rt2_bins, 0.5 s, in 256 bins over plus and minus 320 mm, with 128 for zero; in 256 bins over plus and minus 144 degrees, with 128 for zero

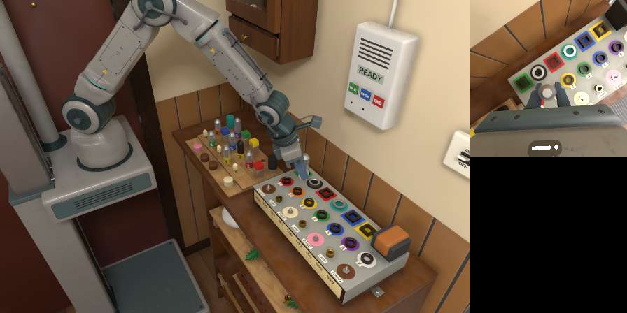R 531 -361 136, 35 -19 -91, -48 -88 0, 25. Base. Camera 39 -954 776, 34 72 -61, 88 -46 -5

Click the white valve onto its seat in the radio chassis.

0 125 73 129 128 128 128 255 128 128 128
